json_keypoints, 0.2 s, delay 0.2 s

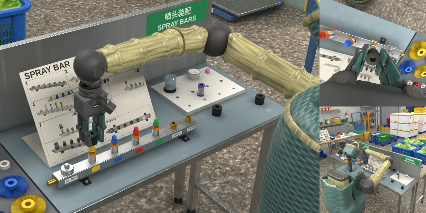R 641 285 138, 0 0 -100, 14 99 0, 30. Base. Camera -344 1092 1050, 56 -63 -54, -72 -69 4
{"arm": {"points": [640.4, 285.4, 257.7, 637.2, 260.5, 137.7, 644.2, 310.3, 137.8]}, "base": [0.0, 0.0, 0.000]}

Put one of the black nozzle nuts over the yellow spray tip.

{"arm": {"points": [641.7, 285.3, 236.5, 639.3, 265.3, 116.4, 645.0, 305.5, 116.5]}}
